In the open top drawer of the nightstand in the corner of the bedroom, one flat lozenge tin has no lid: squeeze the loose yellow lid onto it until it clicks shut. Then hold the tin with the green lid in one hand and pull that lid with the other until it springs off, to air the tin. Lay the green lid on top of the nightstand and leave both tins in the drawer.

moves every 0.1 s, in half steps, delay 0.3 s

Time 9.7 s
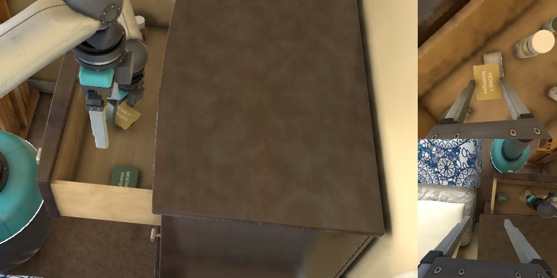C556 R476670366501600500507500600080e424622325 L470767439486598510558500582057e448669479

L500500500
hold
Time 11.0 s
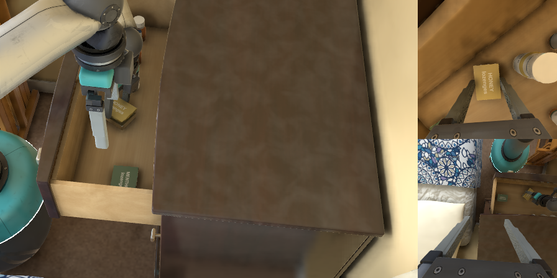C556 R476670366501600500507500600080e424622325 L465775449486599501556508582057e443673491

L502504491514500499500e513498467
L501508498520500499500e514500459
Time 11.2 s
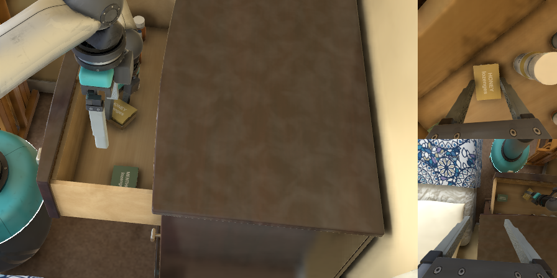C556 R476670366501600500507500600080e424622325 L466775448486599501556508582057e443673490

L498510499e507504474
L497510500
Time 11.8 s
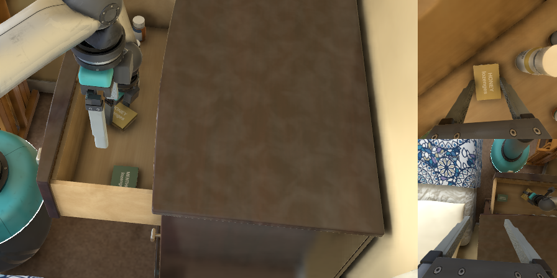C556 R476670366501600500507500600080e424622325 L466777447486599510556499583057e445674483

hold
L497506500
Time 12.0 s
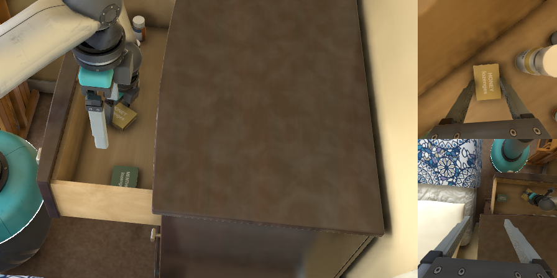C556 R476670366501600500507500600080e424622325 L466777447486599510556499583057e445674483

L500500500500500500511
L500498500
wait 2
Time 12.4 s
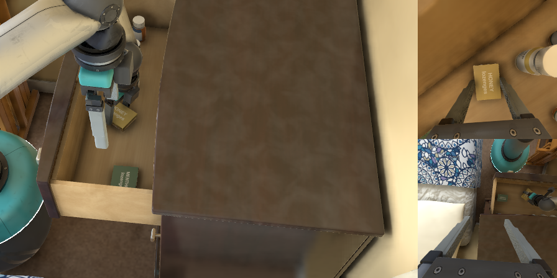C556 R476670366501600500507500600080e424622325 L466777447486599510556499583057e445674483

hold
hold
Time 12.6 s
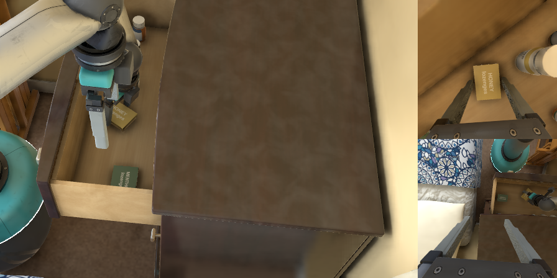C556 R476670366501600500507500600080e424622325 L466777447486599510556499583068e445674484

L500498500
L500484500
L501472493498504499500
L506472466494520495500
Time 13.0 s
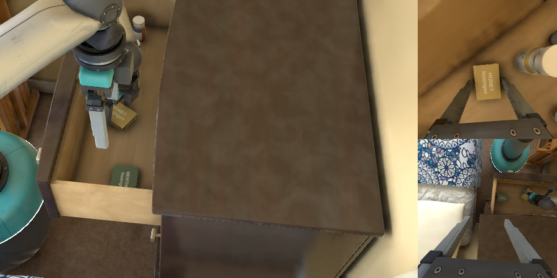C556 R476670366501600500507500600080e424622325 L466776447486599510556499583068e445674484

L512480438491536489500
L513486418486546485500
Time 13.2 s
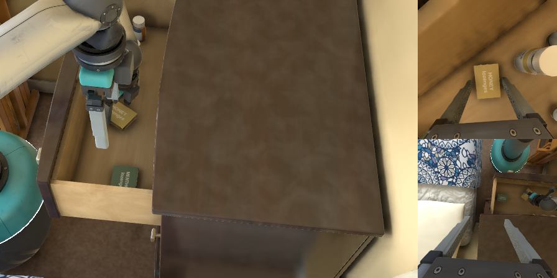C556 R476670366501600500507500600080e424622325 L466773446487599510557500582068e446672485

L514490411483550485500e510494464
L517492408479552487500e510496461
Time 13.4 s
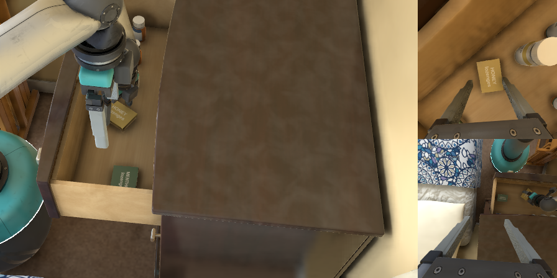C556 R476670366501600500507500600080e424622325 L468771440492599508568500574068e447671483

L517492411480552490500
L517490411480552490500
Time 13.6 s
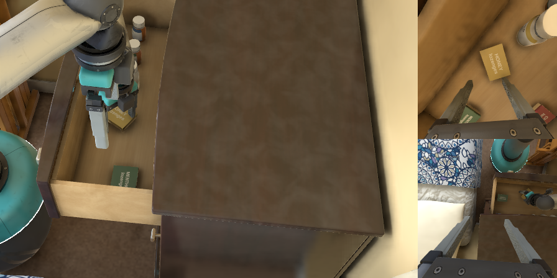C556 R476670366501600500507500600080e424622325 L469770430498600502580500560068e448670479

L514490411478550491512
L514492414478548494500
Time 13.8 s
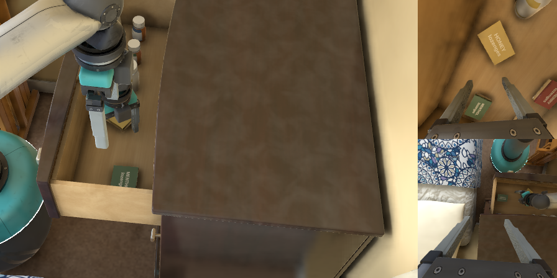C556 R476670366501600500507500600080e424622325 L472769418503600493592500538068e449670475

L514494424480544498500
L510494440484534500500
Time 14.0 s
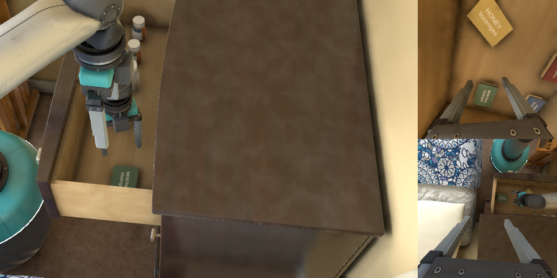C556 R476670366501600500507500600080e424622325 L473768411503599486597500524070e449671471

L507496461490524499500
L503498481496512499500
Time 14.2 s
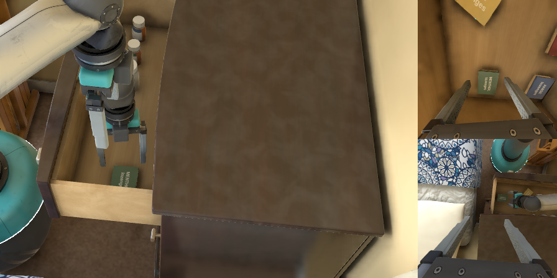C556 R476670366501600500507500600080e424622325 L475767402501598479600501508080e449674467

hold
L500500500498500499500
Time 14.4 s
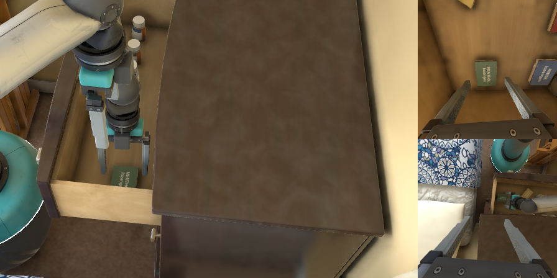C556 R476670366501600500507500600080e424622325 L475767398499597475600501498080e448675464

L500500500
hold
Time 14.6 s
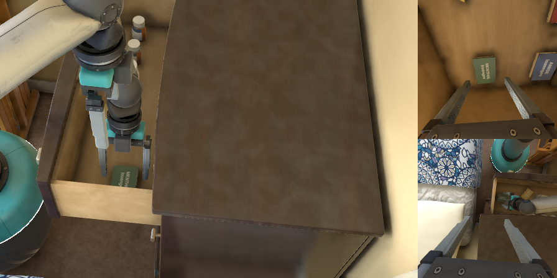C556 R476670366501600500507500600080e424622325 L476767397499597475600500497080e448675463

L500502500500500500488
L499510502
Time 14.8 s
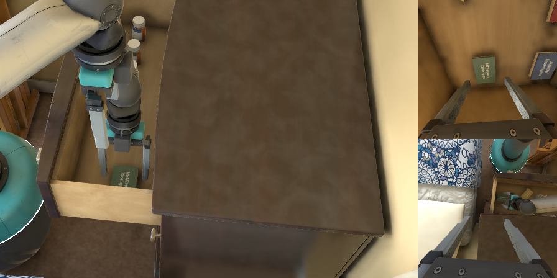C556 R476670366501600500507500600080e424622325 L476767397499597474600500497080e448675464

L499522504
L498534506e494516489
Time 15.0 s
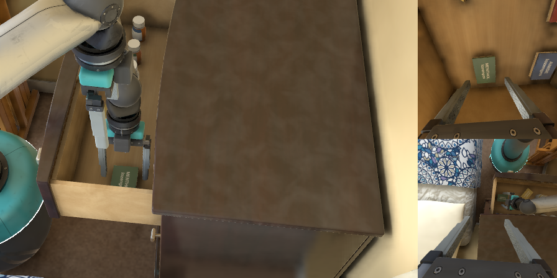C556 R476670366501600500507500600080e424622325 L476767397499597474600500497076e448675464

L497540503
L499536502
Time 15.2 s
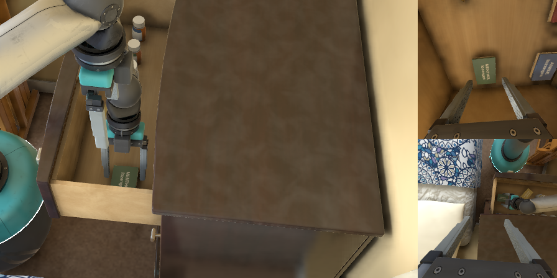C556 R476670366501600500507500600080e424622325 L476769397499597474600500497068e447677463

L499526502
L500512500
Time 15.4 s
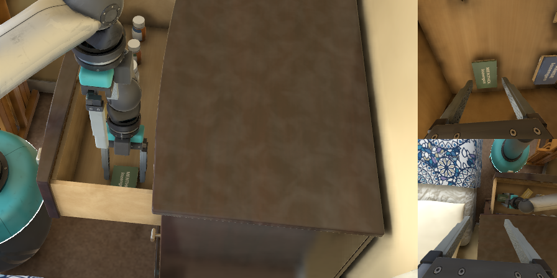C556 R476670366501600500507500600080e424622325 L475773398499597474600500496068e447679462

L500504500500500500460
L500500500500500500460
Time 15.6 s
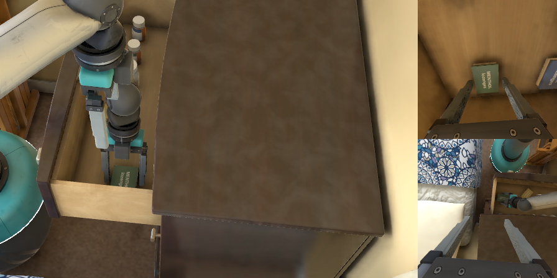C556 R476670366501600500507500600080e424622325 L475776398499597474600500497068e445681461

L500500500500500500460
L500500500500500500460
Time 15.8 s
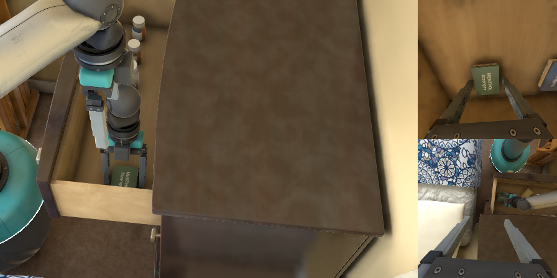C556 R476670366501600500507500600080e424622325 L475777398499597474600500496064e445681461

L502500501500500500490
L500500500500500500490
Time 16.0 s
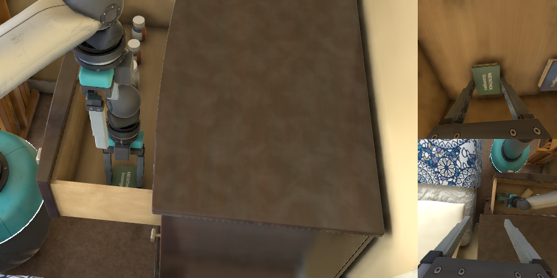C556 R476670366501600500507500600080e424622325 L475777398499597474600500496057e445681461

L500500500500500500490
hold
L500498500
R496508502506506505500 L500486500
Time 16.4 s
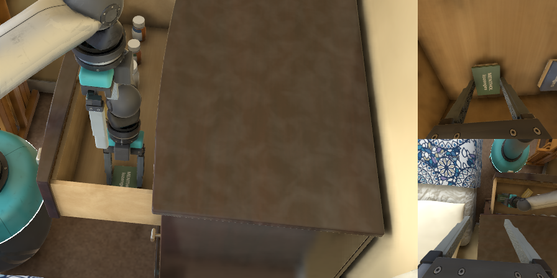C556 R476670366501600500507500600080e424622325 L475777398499597474600500496057e445681461

R495516503513512509500 L502468501
R490526505524522516500 L502444507500504500500
R486534507531530522500 L502424513500506500500e524446537
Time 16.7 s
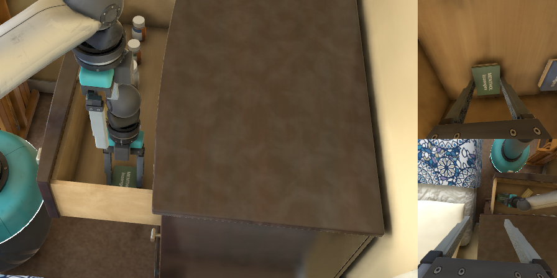C556 R475671366498600503510497599080e424622325 L475775398499597474600500496057e446680461

R483540507536534526500 L501410517502508501500
R485544508540536527500 L500404518500508503500
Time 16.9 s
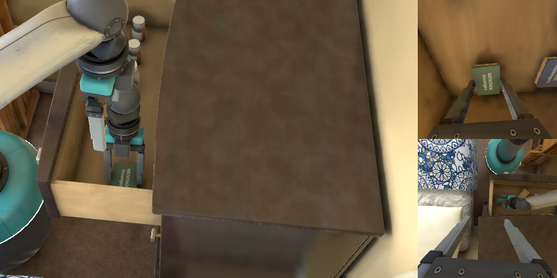C556 R474674367492599514519488597080e423625324 L475768399499597474600499495057e447677464

R484542510540538527500 L500402521499510502500
R486542509539538529500 L500402521500510500500
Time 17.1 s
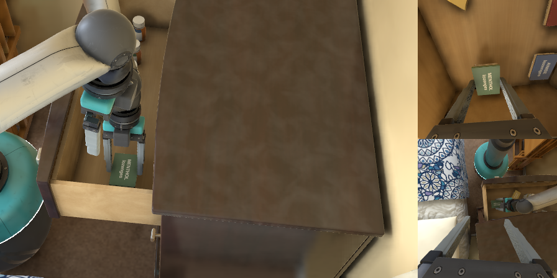C556 R473677368487596524530480593080e423629321 L475761400499597474600499493057e450670469

R488540508539536529500 L501402520502510501500e506438529
R488540508540538527500 L501402520502510501500
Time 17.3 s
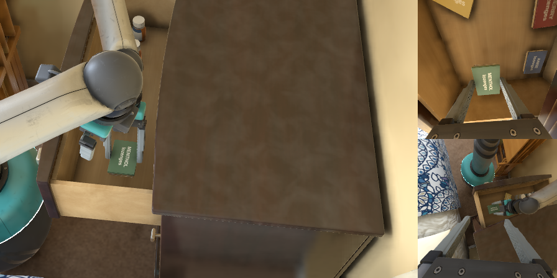C556 R471682368481589541545471584080e421635318 L476750402498596474599500489057e451664474

R491538511540538527500 L501402520500510500500
R492538515540536527500 L498406520499508502500
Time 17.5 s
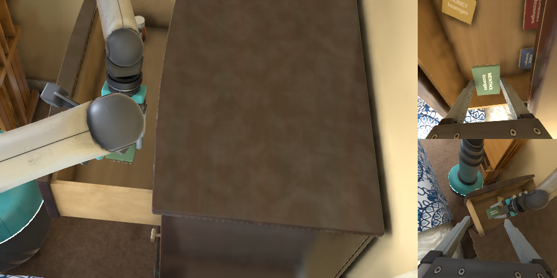C556 R470687369478580556559465573080e419640316 L476739405497597474599499486057e451657478

R496538520539536529500 L501410520500508503500
R499538526539538529500 L501416517502508501500e495454514
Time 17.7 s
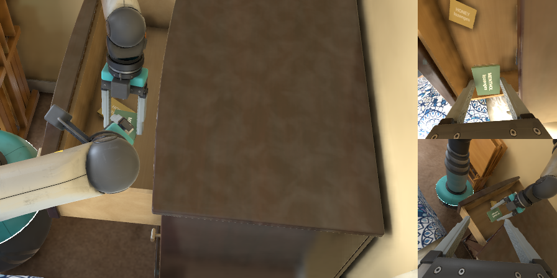C556 R469691370480568570573463557080e416645313 L476728407496597474598499482057e451651481

R501538533540538527500e477538490 L501436511500506500500
R504536538540538527500 L501460508500504500500
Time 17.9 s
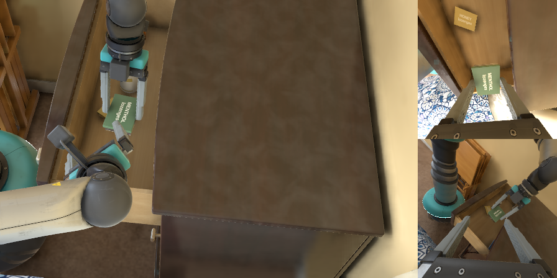C556 R468695373483555582583464542080e413651311 L476718409495597474598500480057e450647484

R509536548539538529500 L500480506
R511538555539538529500
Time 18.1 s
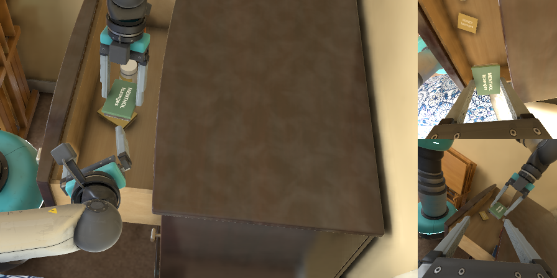C556 R468699376490540591592469524080e411655310 L476711410494597475597500477057e450642485

R509536556538536526500
R510532552535532523500
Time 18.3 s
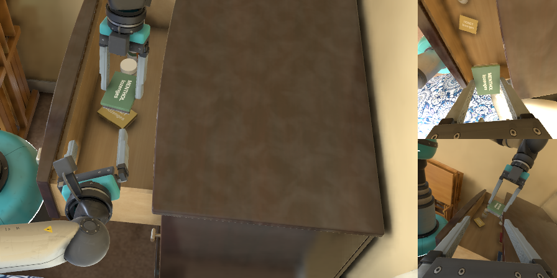C556 R469703381500526597597477506080e409660310 L476708411494597475597500476057e450641486

R508526539527526518500
R506518524516518512500
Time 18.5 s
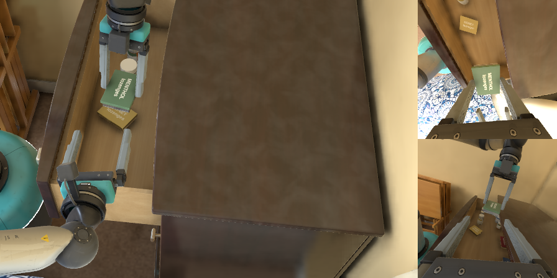C556 R470707387511512599599487490080e408666311 L476708411494597475597500476057e450641486

R502508513508508507500
R502502504503502503500
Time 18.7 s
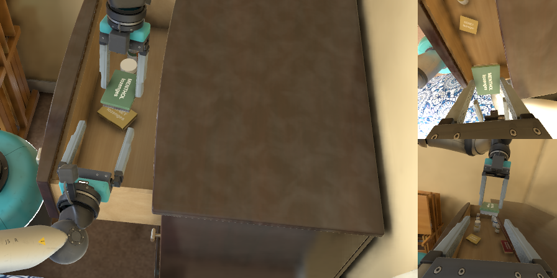C556 R471710391521503598598496480080e407671312 L476708411494597475597500476057e450641486

hold
hold
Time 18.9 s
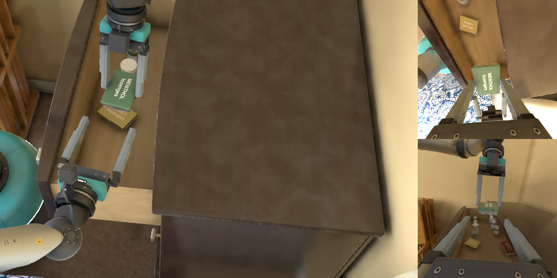C556 R471711393524500597597500476080e406673313 L476708411494597475597500476057e450641486

R502498510500500500494
R507494522
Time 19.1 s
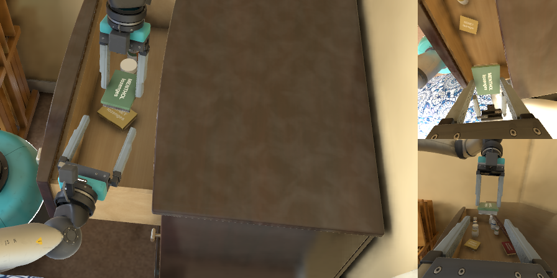C556 R472711393524500597597500476080e407673313 L476708411494597475597500476057e450641486

R512494535
R512496540
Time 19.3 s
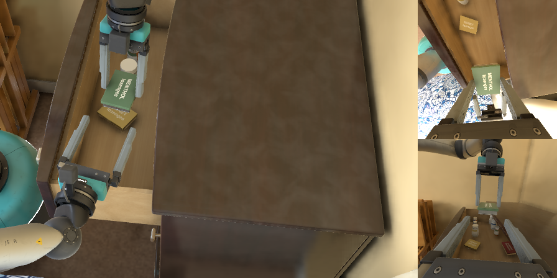C556 R472711394524500597597500476080e407673313 L476708411494597475597500476057e450641486

R513498543
R511498542
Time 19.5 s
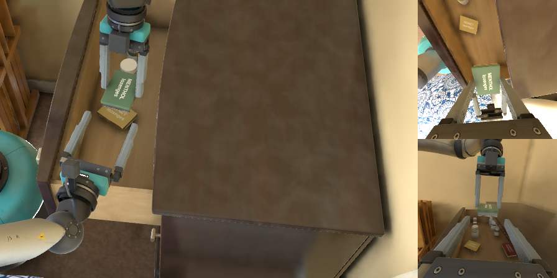C556 R473710397524500597597500476080e408674314 L476708411494597475597500476057e450641486

R509500535e519502514
R506500527500500500460
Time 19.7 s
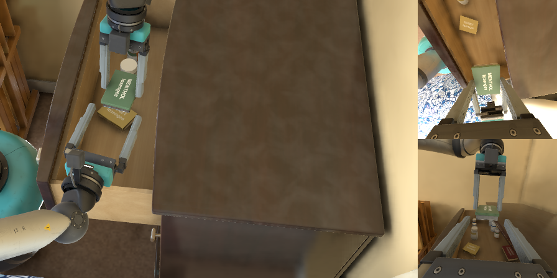C556 R474710402524500597597500476077e410675316 L476708411494597475597500476057e450641486

R504500514500500500460
R502502504500500500460
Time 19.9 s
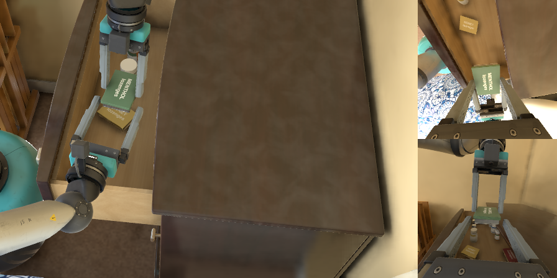C556 R475710406524500597597500476074e412676317 L476708411494597475597500476057e450641486

R500500500498500499460
R500500497498500499490
